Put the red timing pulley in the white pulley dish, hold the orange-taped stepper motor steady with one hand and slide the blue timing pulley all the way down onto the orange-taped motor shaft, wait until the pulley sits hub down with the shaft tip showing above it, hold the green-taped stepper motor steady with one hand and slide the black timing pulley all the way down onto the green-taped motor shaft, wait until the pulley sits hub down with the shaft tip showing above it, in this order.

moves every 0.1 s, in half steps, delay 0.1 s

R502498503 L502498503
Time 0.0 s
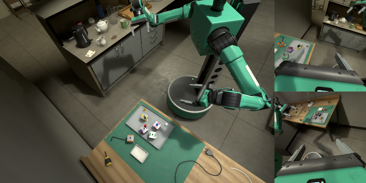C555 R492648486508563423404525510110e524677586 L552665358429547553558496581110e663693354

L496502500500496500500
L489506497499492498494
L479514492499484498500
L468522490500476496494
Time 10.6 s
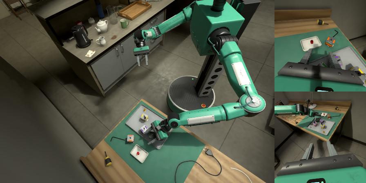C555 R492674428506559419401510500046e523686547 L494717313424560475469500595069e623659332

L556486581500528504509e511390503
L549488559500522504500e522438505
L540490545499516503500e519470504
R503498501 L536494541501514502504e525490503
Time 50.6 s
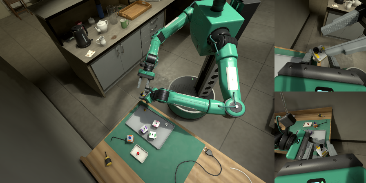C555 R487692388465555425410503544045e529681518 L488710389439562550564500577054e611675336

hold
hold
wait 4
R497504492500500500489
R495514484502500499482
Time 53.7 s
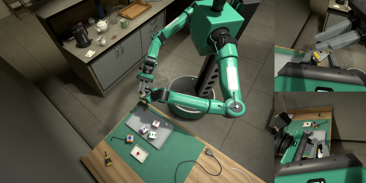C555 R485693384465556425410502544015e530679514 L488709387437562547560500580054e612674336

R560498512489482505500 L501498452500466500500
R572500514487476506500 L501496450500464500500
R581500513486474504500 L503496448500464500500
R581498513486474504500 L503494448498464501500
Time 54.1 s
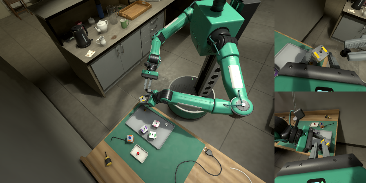C555 R497691386473550418405502532015e529685521 L488710376428562530538500592054e617668333

R572498514487476506500 L503496448498464501500
R561500511489480505500 L504496450500464500500
R546500509492486503500 L504496450500462500500
R530498507496490500500 L506496449500462500500
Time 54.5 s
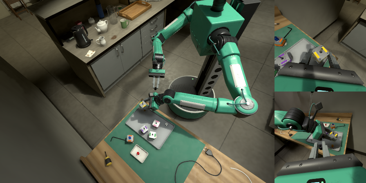C555 R512691388486541410401501515015e530691528 L488709365422562510513500599054e619665333

L505500455501464502500
L506506461499468503500
L504524469498476501500
R504496502 L505540478500486500500
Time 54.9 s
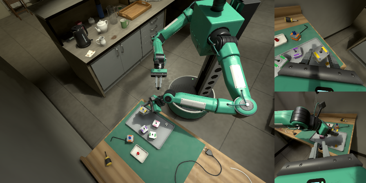C555 R516692389490539409401501511015e530692529 L488710355422561489486500599054e620669334

L504552491500494500500
L503554498
L502546503
L502532503
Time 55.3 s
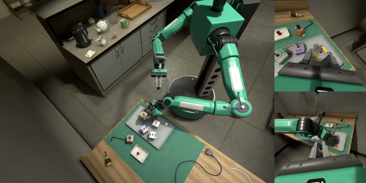C555 R516691389490539409401501511015e530692529 L488722351423562484480500598054e620677336

R502498503498500501500 L504524502
L504518502e496510505
L504508502
hold
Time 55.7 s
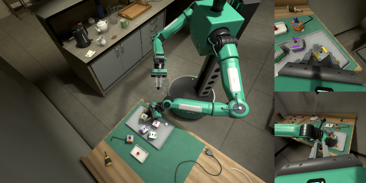C555 R516691389490539408401500511015e530692529 L489728351423562484480500598054e620681337

hold
L501500502500500500514
hold
hold
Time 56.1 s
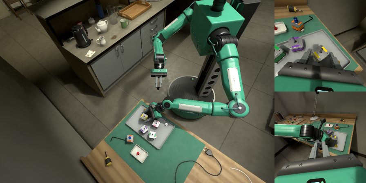C555 R516691389490539408401500511015e530692529 L489729351423561484480500598069e620681338

hold
L504490502
L504480502
L501466502
L501454502
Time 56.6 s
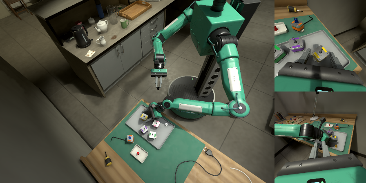C555 R516691389490539408401500511015e530692529 L489727351423562484480500598068e620680337

L501450502
L501450502
L508460490500504500500
L515480472499512503500
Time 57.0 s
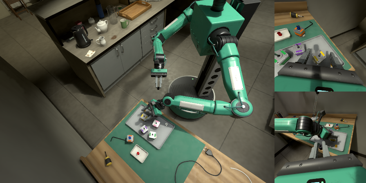C555 R516691389490539408401500511015e530692529 L488717351423561484480500598068e620674335

L525492449500520507500
L534496434501526509500
R503496501 L536494437500526507503
L528494451500520507500
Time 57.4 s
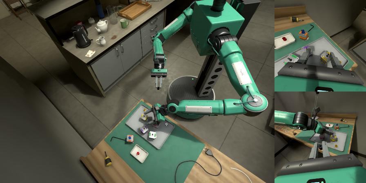C555 R516691389490539408401500511015e530692529 L493715341419559495494499600068e625652331

L525492461500516507500
L524492463499514506500e446390512
R502498503 L521492466499514506500e429396519
L520494461499518506500e428422521
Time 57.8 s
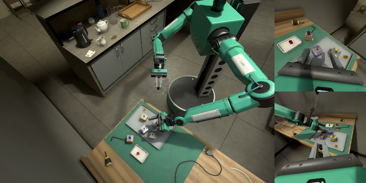C555 R516691389490539408401500511015e530692529 L498715330416555506507499600071e619629332

L526494455499520506500e442454517
L523494462500516504500
L519496474500512504500
L511496488
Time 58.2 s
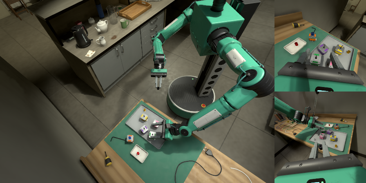C555 R516692389490539408401500511015e530693529 L502714321416551517520500598071e608617335

hold
L502496503500500500500
L502496503
hold
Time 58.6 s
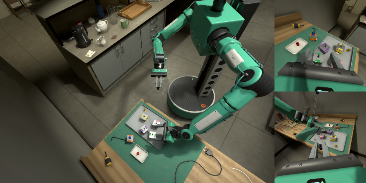C555 R516691389490539408401500511015e530693529 L504714320416551520523500597071e607617336

hold
hold
L498508501500500500494
L494522501498500501485
L492534503
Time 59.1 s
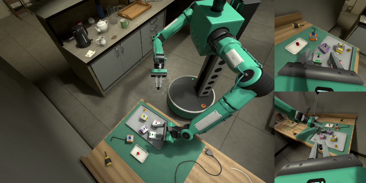C555 R516691389490539408401500511015e530693529 L503715320416550520523500597065e606617335

R503498501 L494538501
L497538499
L500534500
L504528502
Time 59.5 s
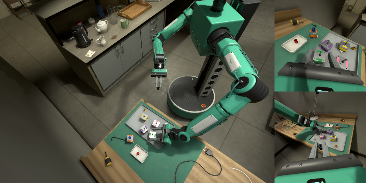C555 R516691389490539408401500511015e530693529 L501724319416550520523500597056e605626334

L504520502
L504508502
hold
hold
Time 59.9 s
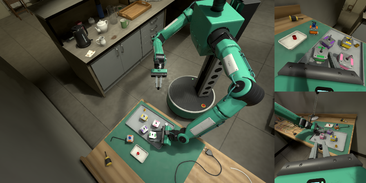C555 R516691389490539408401500511015e530693529 L501729320416550520523500597056e604630333

L502496503500500500460
L501496502500500500460
L501496502500500500460
L503496501500500500490
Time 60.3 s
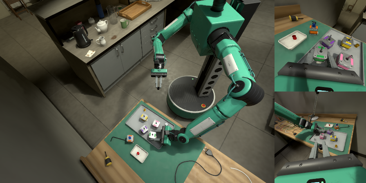C555 R516691389490539408401500511015e530693529 L501729320416550520523500597042e604630333

L504496502500500500490
L504496502500500500490
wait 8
L504488502
L504478502
L500458504
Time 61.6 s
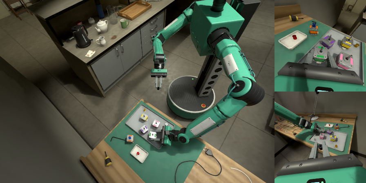C555 R516692389490539408401500511015e530693529 L501728319416550520523500597042e604630333

L501444506
L502434503499500503500
L503434508499502503500
L507450526500510500500
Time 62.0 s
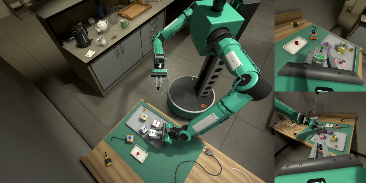C555 R516691389490538408401500511015e530693529 L501717320416550520523500597042e606622334

L510470550500518500500
L514478571500524500500
L519476587500530500500e494476509
L523476597500536500500e489478509
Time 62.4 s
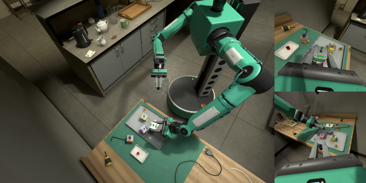C555 R516692389490539408401500511015e530693529 L504711331420550532537500593042e605613337

L522480599499538503500e480476513
L523488601501536502500e475480513
L523492601500536500500e474486512
L524496598500538500500
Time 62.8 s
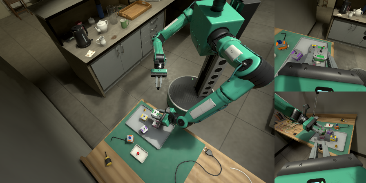C555 R516692389490539408401500511015e530693529 L509708352431550552560500580042e603607340

L525500596500536500500
L524504587500532500500
L520504573500528500500
L516504551500520500500
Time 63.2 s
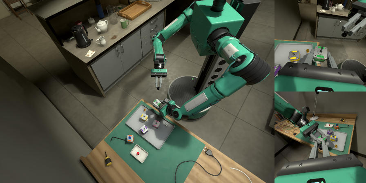C555 R516691389490539408401500511015e530693529 L514709371446550568578500562042e597604342

L510502534500512500500
L507498519501506502500
hold
hold
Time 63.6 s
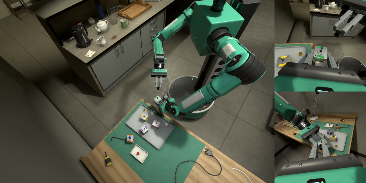C555 R516692389490539408401500511015e530693529 L515710378452550572583500556042e594604343

L501496502
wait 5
L501496502
hold
hold
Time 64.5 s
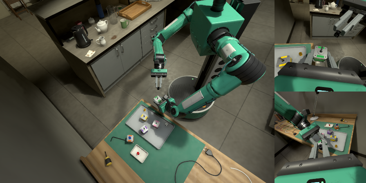C555 R516692389490539408401500511015e530693529 L515710377452550572583500556042e594605343

hold
R500498488
R499500472
R498504459
R496506453e505476452
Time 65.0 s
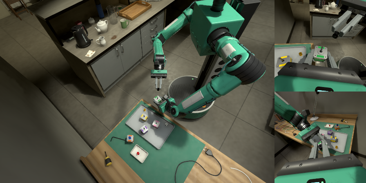C555 R516692386490538408401500511015e531692526 L515710378452550572583500556042e594605343

R496504455e506476454
R495502465e509484461
R499504479500500500500e509492473
R501504490
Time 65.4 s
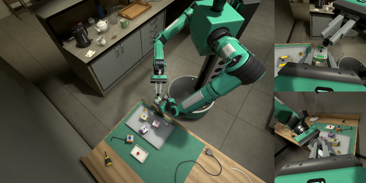C555 R514693376490539408401501511015e532688517 L515710377452550572583500556042e594605343

hold
hold
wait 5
R502498503
R500500504
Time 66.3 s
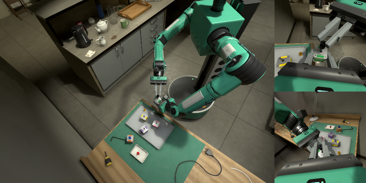C555 R514694374490539408401500511015e533687516 L515710377452550572583500556042e594605343

hold
R502502503
R504502502
R504502502
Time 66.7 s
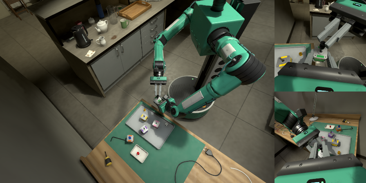C555 R514695374490539408401500511015e533688516 L515710377452550572583500556042e594605343

R502502503
R502504503
R502506503
R502510503
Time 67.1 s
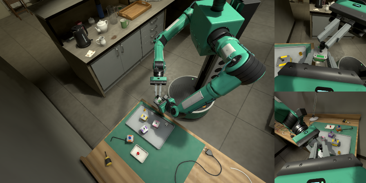C555 R514695374490538408401501511015e533688516 L515710377452550572583500556042e594605343

R502514503
R502496503500500500500 L501494502500500500500
R502494503503500501500
L503494501
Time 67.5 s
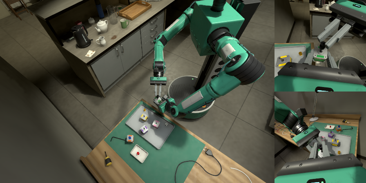C555 R514696375490538408401501511015e533689516 L515711378452551572583500556042e593605343

R503498501
hold
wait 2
R502494503
R502492503 L504496502
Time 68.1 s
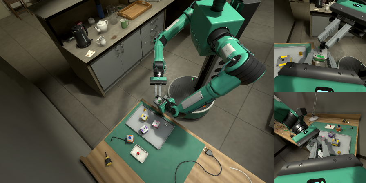C555 R514696374490539408401500511015e533688516 L515711377452551572583500556042e593604343

R501494502
R501498502
R501500502
R501502502
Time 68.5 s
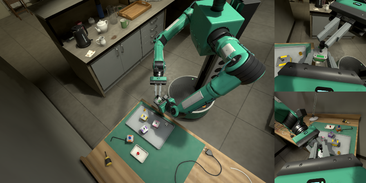C555 R513695374490539408401500511015e533688516 L515710377452551572583500556042e594604343

R504502502
R504502502
R502502503
R502504503
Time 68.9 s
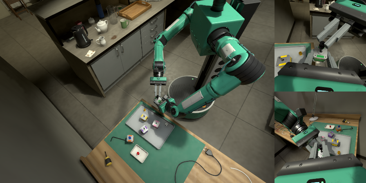C555 R513696374490538408401500511015e533688516 L515711377452551571583500556042e593604343

R502508503
R502512503
R502496503500500500500 L503496501500500500500
hold
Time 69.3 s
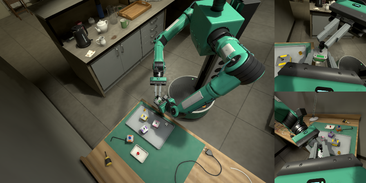C555 R513696374490537408401500511015e534689516 L515711377452551571583500556042e593605343

R503496501 L503494501
hold
hold
R502498503
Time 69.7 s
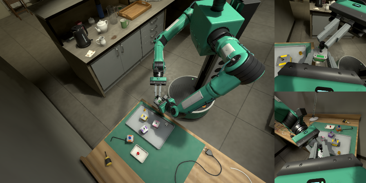C555 R513696374490538408401500511015e533689516 L515711377452551571583500556042e593604343

R502498503502500499500
R502496503
R502494503
R504492502
R506494501
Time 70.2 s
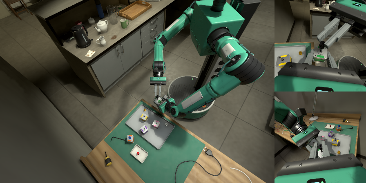C555 R513696374490539408401501511015e533688516 L515711377452551571583500556042e593604343

hold
hold
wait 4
R502500503
hold
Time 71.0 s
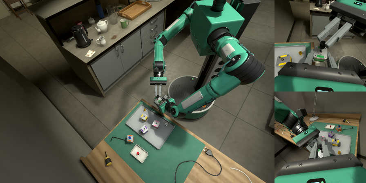C555 R514695374490539408401501511015e533688516 L515711377452551571583500556042e593604343

R502502503
hold
R503502501
R503504501501500502500
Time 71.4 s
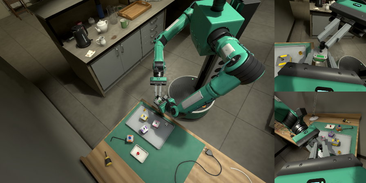C555 R514696374490539408401501511015e533689516 L515711377452551571583500556042e593604343

R502508503
R502512503
R502514503
R502496503 L501494502500500500500
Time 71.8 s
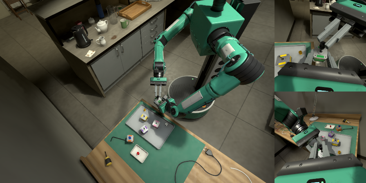C555 R514697374490538408401500511015e534689516 L516712377452552571583500556042e593605343

hold
R503496501500500500500
hold
hold
